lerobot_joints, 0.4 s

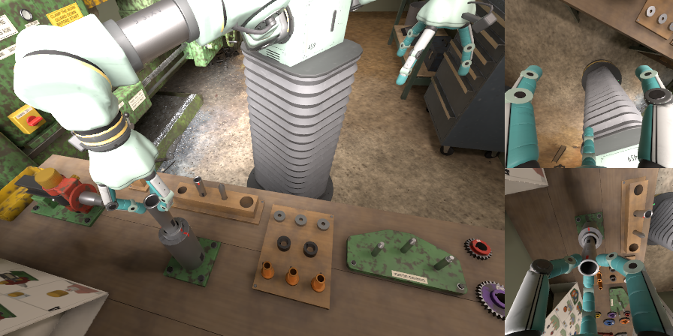R joints 123 29 98 66 24 97 -27, 329 -703 296, 0 -1 -100, 4 100 -1, 25, tips 0 -20 146, 17 11 145, -18 10 146. L joints 115 4 -88 82 -106 119 -50, 449 -60 358, 0 0 -100, 0 -100 0, 142, tips 0 82 147, 71 -41 147, -71 -41 147. Torso joints 390. Base. Camera 647 -686 641, -56 36 -75, 61 78 -8
{"right_j1.pos": 123.1, "right_j2.pos": 29.0, "right_j3.pos": 97.6, "right_j4.pos": 65.6, "right_j5.pos": 24.3, "right_j6.pos": 97.1, "right_j7.pos": -27.4, "right_grip.pos": 18, "right_thumb_x.pos": 0.0, "right_thumb_y.pos": -20.3, "right_thumb_z.pos": 145.9, "right_index_x.pos": 17.3, "right_index_y.pos": 10.7, "right_index_z.pos": 145.5, "right_middle_x.pos": -18.5, "right_middle_y.pos": 10.4, "right_middle_z.pos": 145.9, "left_j1.pos": 115.1, "left_j2.pos": 3.6, "left_j3.pos": -87.7, "left_j4.pos": 82.1, "left_j5.pos": -106.3, "left_j6.pos": 119.5, "left_j7.pos": -50.1, "left_grip.pos": 100, "left_thumb_x.pos": 0.0, "left_thumb_y.pos": 82.0, "left_thumb_z.pos": 146.6, "left_index_x.pos": 71.1, "left_index_y.pos": -41.1, "left_index_z.pos": 146.5, "left_middle_x.pos": -71.1, "left_middle_y.pos": -41.0, "left_middle_z.pos": 146.5, "t1.pos": 390.5, "forward.pos": 0.0, "left.pos": 0.0, "turn_left.pos": 0.0}

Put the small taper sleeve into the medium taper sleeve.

{"right_j1.pos": 117.5, "right_j2.pos": 29.5, "right_j3.pos": 101.7, "right_j4.pos": 70.2, "right_j5.pos": 32.0, "right_j6.pos": 89.4, "right_j7.pos": -27.4, "right_grip.pos": 8, "right_thumb_x.pos": 0.0, "right_thumb_y.pos": 1.9, "right_thumb_z.pos": 134.3, "right_index_x.pos": -7.7, "right_index_y.pos": -6.3, "right_index_z.pos": 128.5, "right_middle_x.pos": 7.9, "right_middle_y.pos": -6.1, "right_middle_z.pos": 127.9, "left_j1.pos": 115.1, "left_j2.pos": 3.6, "left_j3.pos": -87.7, "left_j4.pos": 82.2, "left_j5.pos": -106.4, "left_j6.pos": 119.5, "left_j7.pos": -50.1, "left_grip.pos": 100, "left_thumb_x.pos": 0.0, "left_thumb_y.pos": 82.0, "left_thumb_z.pos": 146.6, "left_index_x.pos": 71.1, "left_index_y.pos": -41.1, "left_index_z.pos": 146.5, "left_middle_x.pos": -71.1, "left_middle_y.pos": -41.0, "left_middle_z.pos": 146.5, "t1.pos": 391.0, "forward.pos": 0.0, "left.pos": 0.0, "turn_left.pos": 0.0}
